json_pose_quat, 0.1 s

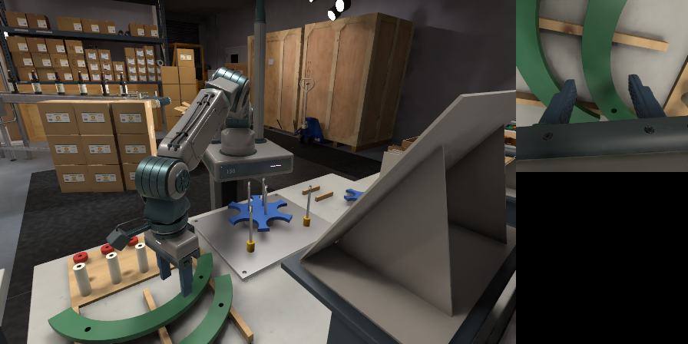R 662 -330 77, -1 0 -100, -87 -50 1, 60. Base. Camera 1098 -338 470, -86 36 -36, 38 93 2
{"arm": {"position": [0.662, -0.330, 0.077], "rotation": [0.001, 0.865, -0.502, -0.003], "gripper": 0.060}, "base": [0.000, 0.000, 0.000]}

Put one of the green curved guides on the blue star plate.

{"arm": {"position": [0.674, -0.338, 0.053], "rotation": [0.001, 0.850, -0.526, 0.002]}}
